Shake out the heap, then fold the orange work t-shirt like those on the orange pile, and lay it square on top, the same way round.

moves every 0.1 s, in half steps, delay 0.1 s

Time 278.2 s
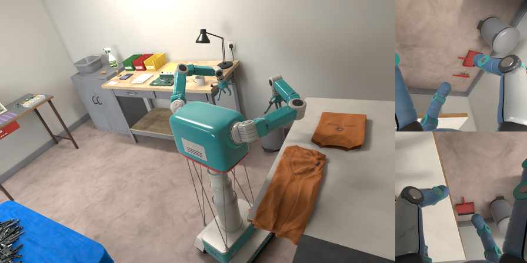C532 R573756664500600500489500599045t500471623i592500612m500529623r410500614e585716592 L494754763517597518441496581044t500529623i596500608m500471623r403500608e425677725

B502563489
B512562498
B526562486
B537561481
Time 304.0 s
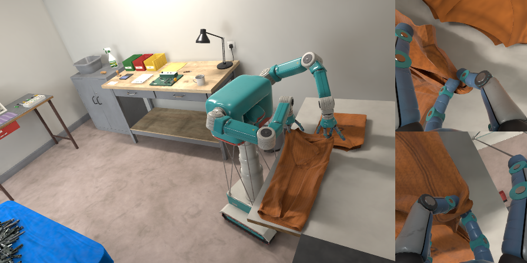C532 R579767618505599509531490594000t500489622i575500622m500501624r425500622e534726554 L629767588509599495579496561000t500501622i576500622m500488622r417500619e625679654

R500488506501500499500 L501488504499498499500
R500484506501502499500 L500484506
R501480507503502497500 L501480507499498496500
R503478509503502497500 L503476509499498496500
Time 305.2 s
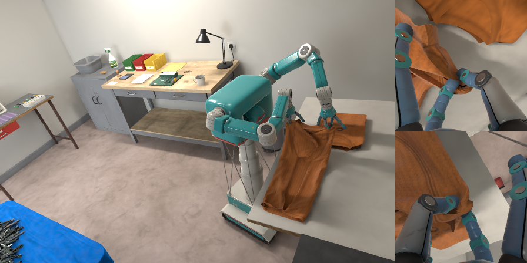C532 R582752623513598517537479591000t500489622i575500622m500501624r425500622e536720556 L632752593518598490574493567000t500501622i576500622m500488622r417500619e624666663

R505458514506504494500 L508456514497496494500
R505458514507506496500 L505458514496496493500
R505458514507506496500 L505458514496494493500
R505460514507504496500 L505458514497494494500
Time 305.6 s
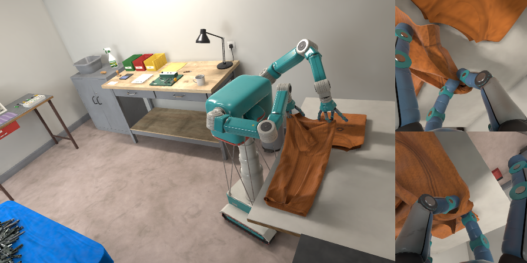C532 R583743626517596522539473588000t500489622i575500622m500501624r425500622e538716557 L634743596523597488571492570000t500501623i576500622m500488622r417500619e622661668

R504462513506504494500 L507460513497496494500
R504462513506504494500 L506464511497496494500
R503466511506504497500 L506466511497496494500
R504470510506504497500 L503468511497496494500
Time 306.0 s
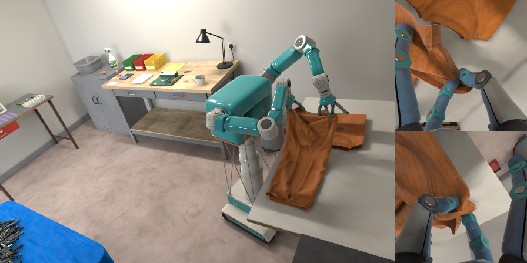C532 R585735629521594525541468585000t500489622i575500622m500502624r425500622e538713558 L636735599527595487568491572000t500501623i576500622m500488622r417500619e621657672

R504472510504504496500 L504472510
R503476509503504497500 L503476509497498497500
R501480507503502497500 L503478506497496497500
R500484506 L503482506
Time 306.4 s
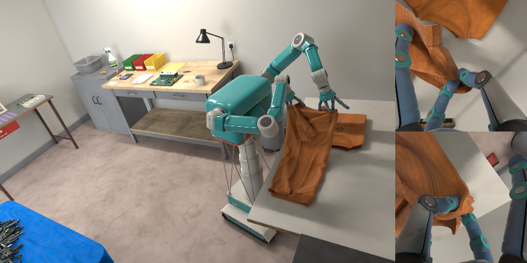C532 R586731630523593527543465583000t500489622i575500622m500502624r425500622e539711559 L637731600529595486567490574000t500501623i576500622m500488622r417500619e620655675

R500488506501502499500 L501488504500498497500
R500492503 L500492503
R500494503
R499496501m500461458 L499494501
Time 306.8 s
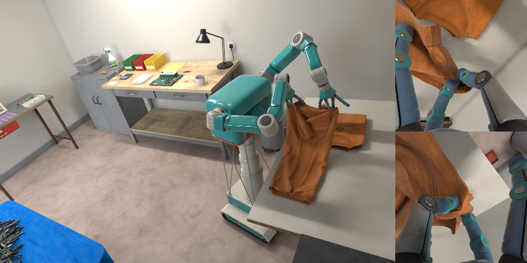C532 R586728631524593528543464582000t500489621i575500622m500502624r425500622e539710560 L637728601531594486566490575000t500501623i576500622m500488622r417500619e619654676

L499496501
hold
hold
hold
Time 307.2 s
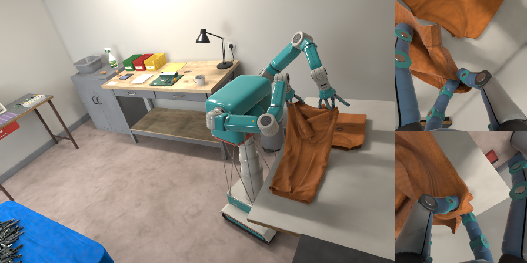C532 R586728631524593528543464583000t500489621i575500622m500502624r425500622e539710560 L637728601531594486566490575000t500501623i576500622m500488622r417500619e619654676

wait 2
R493494493 L494494494497502500500
R489490486503502500500 L489490486494502500500
R485488479 L485488479496502499500
R483488477 L483488477496504499500
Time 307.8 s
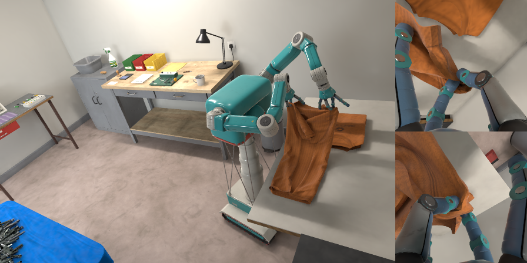C532 R585727629525592529544463582000t500489621i575500622m500502624r425500622e538710557 L636727599531594483566491574000t500501623i576500622m500488622r417500619e618654675

R483490474501502501500 L482488476
R482490473 L483488474496502501500
R479490470503502500500 L481490471494504500500
R478488469503502500500 L478490469494504500500
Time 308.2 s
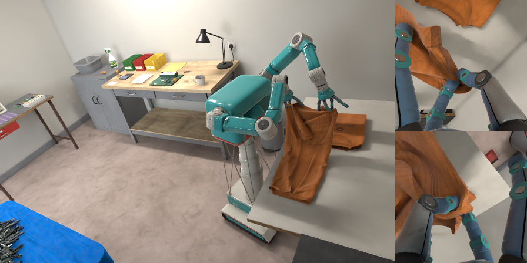C532 R581726623525592530545462581000t500489621i575500622m500502624r425500622e534711552 L632725593531593480568493573000t500501623i576500622m500488622r417500619e617654671

R478488466503504503500 L475488466494506500500
R476488462 L475486463491506503500
R474488459503504503500 L475486460490508504500
R471486456t500526480 L474486456491508503500
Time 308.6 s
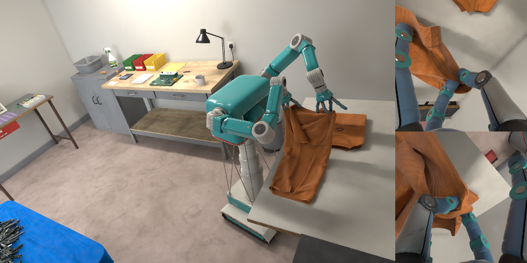C532 R577724615524592531547461579000t500489621i575500622m500502624r425500622e528712545 L627723585529592474571498570000t500501622i576500622m500488622r417500619e615655667

R469486452503504503500e458494460 L471488453490508501500
R469488452503504503500e450478457 L468488453490510501500
R469490452503504503500e447486457 L468490453490510504500
R468494450501504501500e451502464 L469492452490508504500
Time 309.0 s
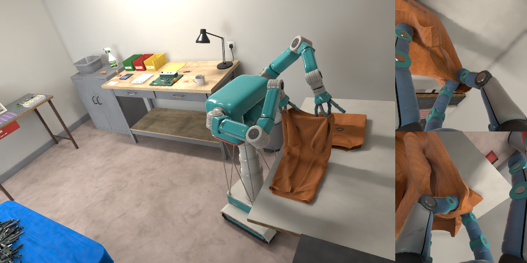C532 R570721604524592532550460577000t500489621i575500622m500502624r425500622e518710537 L621721574525591466576503565000t500501622i576500622m500488622r417500619e613656661

R468498450501504501500e455516468 L469498452491508503500
R468498450503502503500 L468498450491510503500
R468502450503502503500 L469504452491510503500
R470504449501504501500 L470502449491508503500
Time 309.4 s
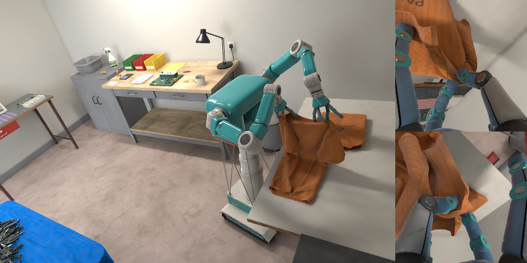C532 R564721593523591534553459574000t500489621i575500622m500502624r425500622e508713530 L615722563520589459580509559000t500501622i576500622m500488622r417500619e611661654

R468506450501502501500e444510474 L468506450491510503500
R468506450503502503500e434496472 L468508453491510503500
R471508456503504503500e439496478 L472508457491508503500
R474508461e451506484 L474508461491508503500
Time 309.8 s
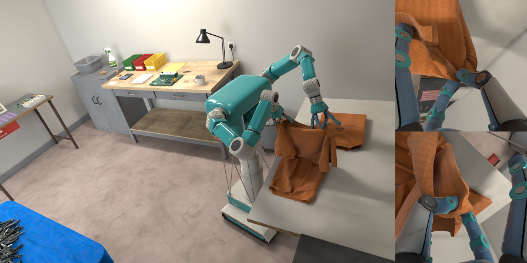C532 R558723583523591535554458573000t500489621i575500622m500502624r425500622e498714526 L609723553516587454583513554000t500501622i576500622m500488622r417500619e609665648

R478508466501502501500 L478506466493508501500
R479508467501502501500 L481508469493506501500
R479508470501504501500 L482508470494504503500
R481510471 L482510473496504501500
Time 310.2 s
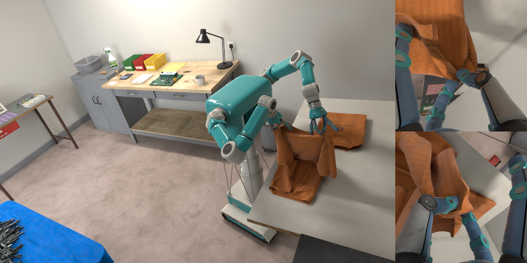C532 R553726574523591536557458571000t500489621i575500622m500502624r425500622e487716523 L604726544512585448586518548000t500501622i576500622m500488623r417500619e606671641

R483510474499504501500 L482512476496504501500
R485512476500504503500 L485512479496504501500
R486512480 L486512480496504501500
R487512484501502501500 L489510483496504501500
